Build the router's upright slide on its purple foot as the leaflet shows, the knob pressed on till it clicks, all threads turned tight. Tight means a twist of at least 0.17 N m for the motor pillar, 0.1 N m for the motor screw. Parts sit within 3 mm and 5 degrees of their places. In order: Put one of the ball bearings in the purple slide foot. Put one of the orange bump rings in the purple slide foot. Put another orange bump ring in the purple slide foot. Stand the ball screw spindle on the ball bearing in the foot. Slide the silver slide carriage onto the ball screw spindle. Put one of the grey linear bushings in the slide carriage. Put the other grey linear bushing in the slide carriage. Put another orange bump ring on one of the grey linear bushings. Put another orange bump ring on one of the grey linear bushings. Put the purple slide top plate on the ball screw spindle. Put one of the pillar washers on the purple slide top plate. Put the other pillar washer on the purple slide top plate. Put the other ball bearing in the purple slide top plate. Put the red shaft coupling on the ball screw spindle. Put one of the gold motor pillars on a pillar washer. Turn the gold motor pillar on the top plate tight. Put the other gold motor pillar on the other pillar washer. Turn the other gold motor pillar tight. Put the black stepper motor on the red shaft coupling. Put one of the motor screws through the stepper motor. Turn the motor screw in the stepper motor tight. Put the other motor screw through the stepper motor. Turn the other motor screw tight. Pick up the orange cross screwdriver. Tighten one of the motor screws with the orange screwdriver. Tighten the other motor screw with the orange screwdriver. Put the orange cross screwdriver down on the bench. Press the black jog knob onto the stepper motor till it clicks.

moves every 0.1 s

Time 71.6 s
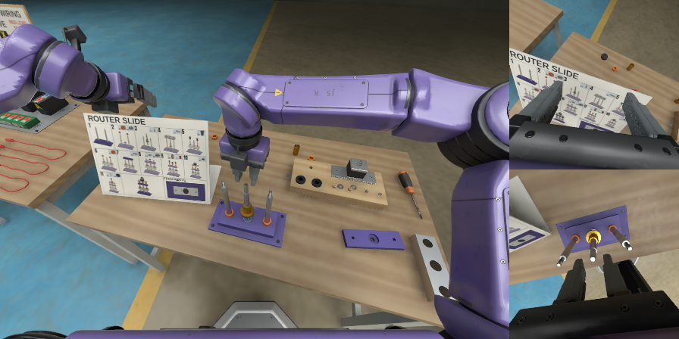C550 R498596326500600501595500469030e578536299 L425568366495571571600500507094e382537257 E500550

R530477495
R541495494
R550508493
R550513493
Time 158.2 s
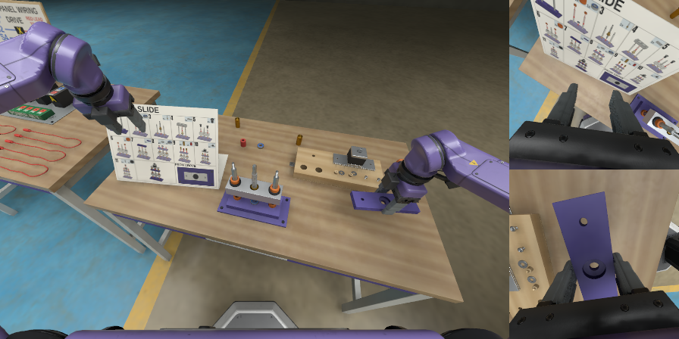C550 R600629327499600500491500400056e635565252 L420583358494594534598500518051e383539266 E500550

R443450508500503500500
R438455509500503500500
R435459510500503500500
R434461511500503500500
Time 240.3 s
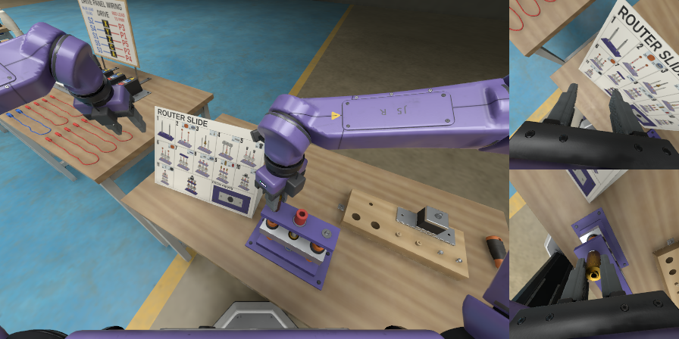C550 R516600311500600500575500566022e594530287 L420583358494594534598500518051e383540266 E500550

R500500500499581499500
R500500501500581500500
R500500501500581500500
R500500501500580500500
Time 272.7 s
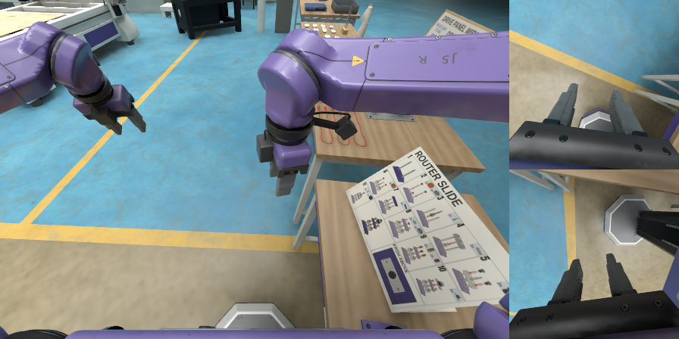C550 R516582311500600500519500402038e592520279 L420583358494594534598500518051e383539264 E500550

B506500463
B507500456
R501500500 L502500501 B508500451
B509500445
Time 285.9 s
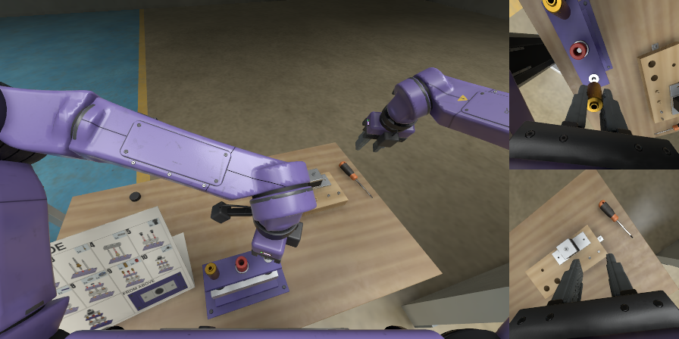C550 R586600358506594534598500483038e623542266 L511606287500600500530500595023e430532296 E500550

hold
L500506500
L501512499
L501520499
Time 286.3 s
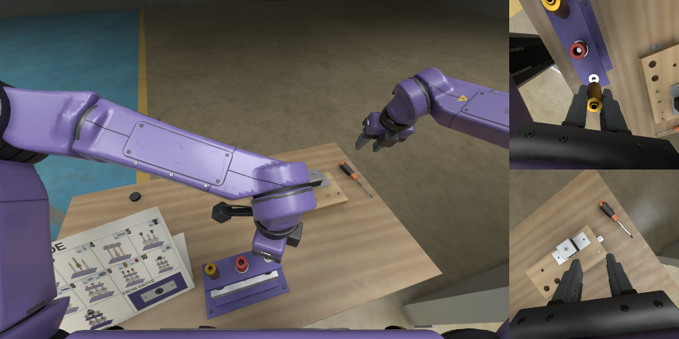C550 R586600358506594534598500483038e623542266 L511607287500600500530500595023e430532297 E500550

L501523499
L500521500
L500517500
L500512500
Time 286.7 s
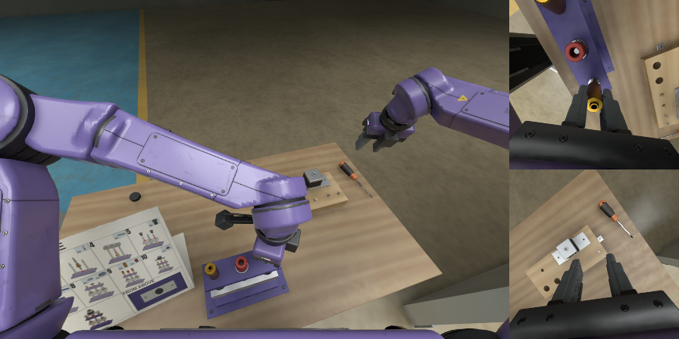C550 R586600358506594534598500483038e623542266 L511613287500600500530500595023e432535298 E500550

L500508500
L500506500e503499500
L500505500
hold
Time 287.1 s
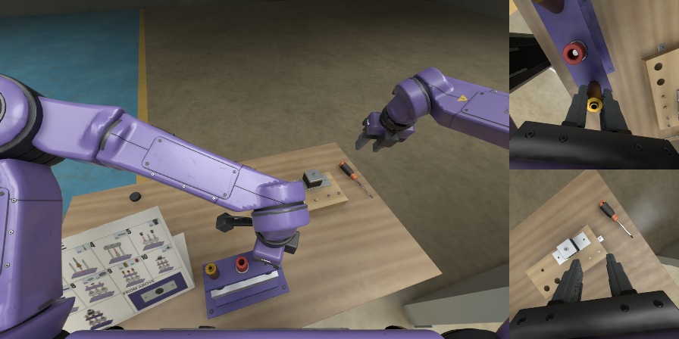C550 R586600358506594534598500483038e624542266 L511616287500600500530500595023e433535299 E500550

hold
hold
hold
L501504500500523500500
L501503500500545500500
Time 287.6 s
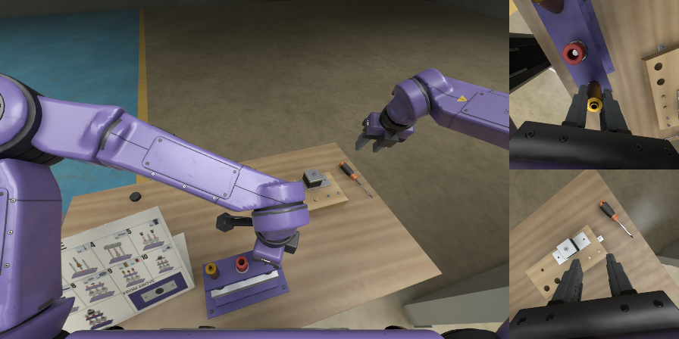C550 R586600358506594534598500483038e624543266 L511616287500600500533500594023e433535299 E500550

L501503500500565500500
L501503500500574500500
L501503500500578500500
L501503500500579500500
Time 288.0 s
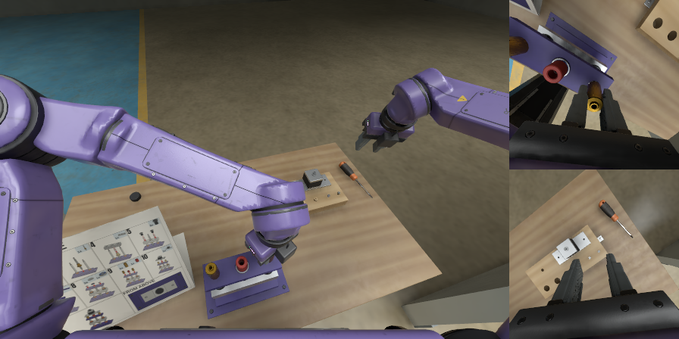C550 R586600358506594534598500483038e624543266 L511616287500600500585500552023e432536299 E500550

L501503500500579500500
L501502500500579500500
L501502499500579500500
L501502499500579500500
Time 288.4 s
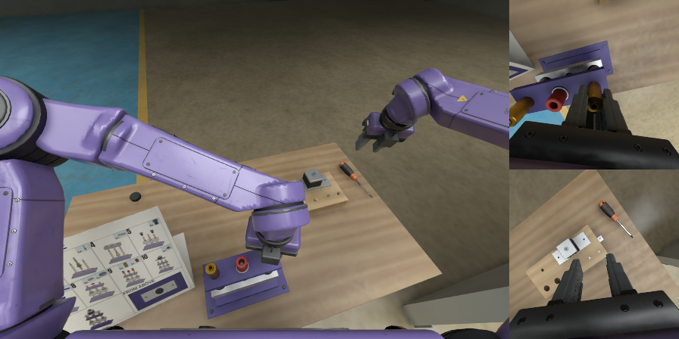C550 R586600358506594534598500483038e624543266 L511616287500600500599500484023e432537300 E500550

L501502500500579500500
L501502500500580500500
L501502500500580500500e501499499
L501501500500580500500
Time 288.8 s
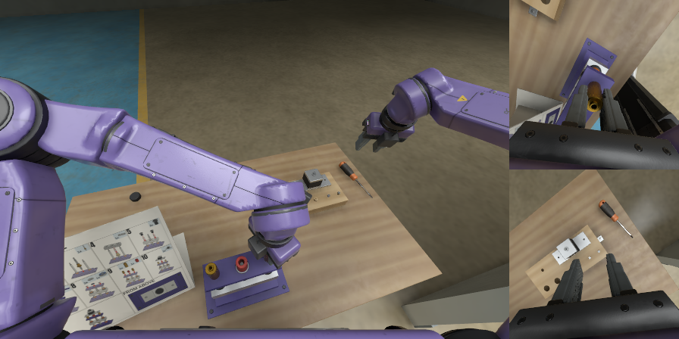C550 R586600358506594534598500483038e624543266 L511616287500600500548500412023e432537300 E500550

L501501500500579500500
L501501500500579500500
L501501500500579500500
L501501500500579500500
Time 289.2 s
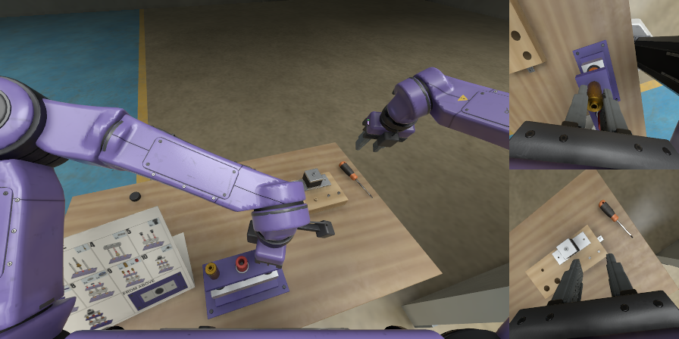C550 R586600358506594534598500483038e624542266 L511616287500600500469500405023e432537300 E500550

L501501500500579500500
L501500500500579500500
L501500500500579500500
L501500500500579500500
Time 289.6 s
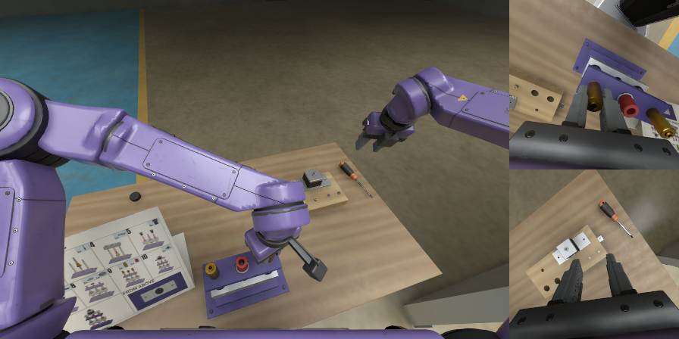C550 R586600358506594534598500483038e624542266 L511616287500600500410500456023e432537300 E500550

L501500500500579500500
L501500500500580500500
L501500500500580500500
L501500500500580500500
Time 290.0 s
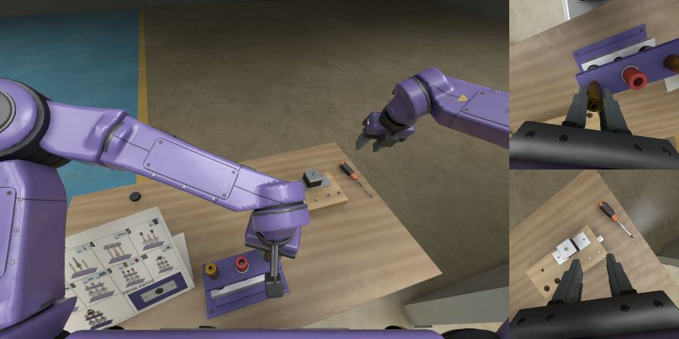C550 R586600358506594534598500483038e624542266 L511616287500600500406500535023e432538300 E500550

L501499500500579500500e501497499
L501499500500575500500
L501499499500556500500
L501499499500535500500
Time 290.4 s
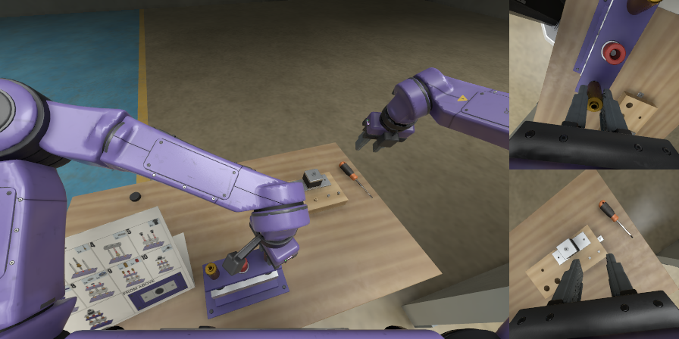C550 R586600358506594534598500483038e624542266 L511616287500600500451500587023e432537300 E500550

hold
hold
hold
hold
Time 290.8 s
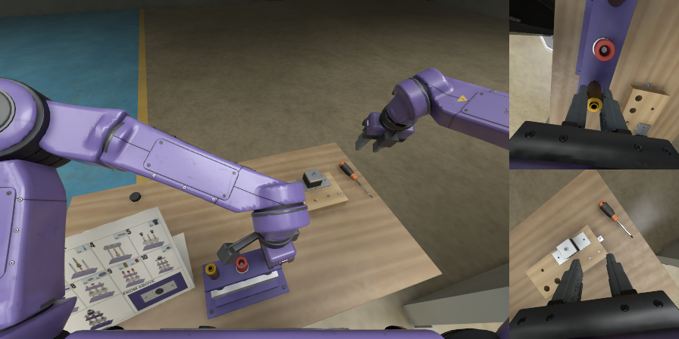C550 R586600358506594534598500483038e624542266 L511616287500600500470500595023e432537300 E500550

L501500499500500500510
L501500499500500500508
hold
L500500500
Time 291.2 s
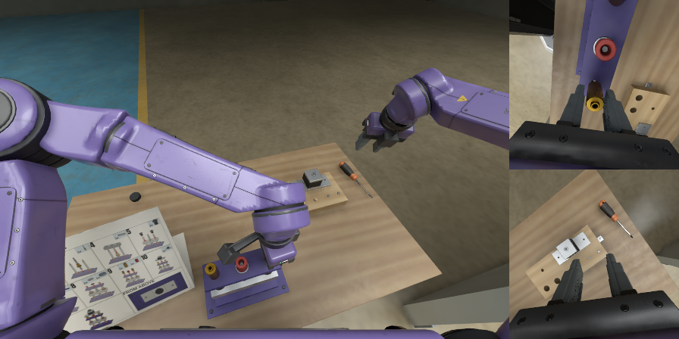C550 R586600358506594534598500483038e623543266 L511616286500600500470500595031e432537300 E500550

L499500500500496500500
L499500501500478500500
L499500500500456500500
L500500500500437500500
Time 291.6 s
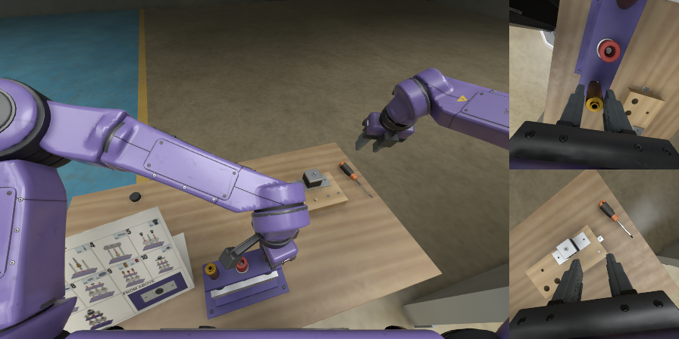C550 R586600358506594534598500483038e623543266 L511616287500600500455500589031e432537300 E500550

L500500500500428500500
L500500500500424500500
L500500500500423500500
L500500500500422500500
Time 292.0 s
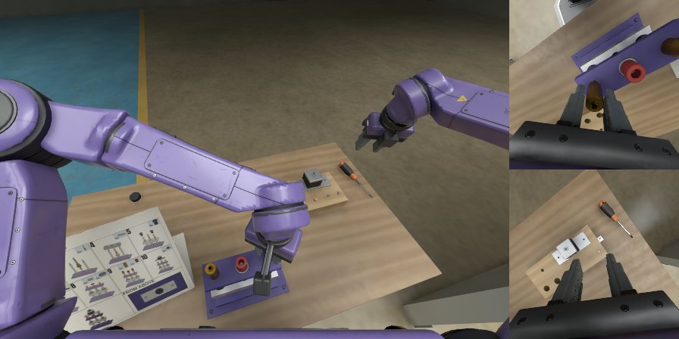C550 R586600358506594534598500483038e623543266 L511616287500600500406500534031e432538300 E500550

L500500500500422500500
L500500500500422500500
L500500500500422500500
L500499500501422500500
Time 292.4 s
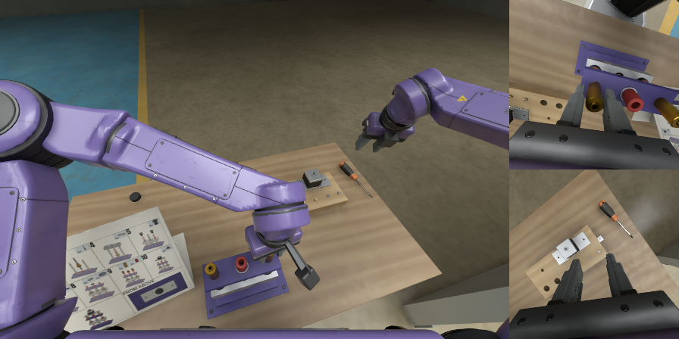C550 R586600358506594534598500483038e623543266 L511616287500600500410499456031e432538301 E500550

L500499500501422500500
L500500500501422500500
L500500499500422500500
L500500500500422499500
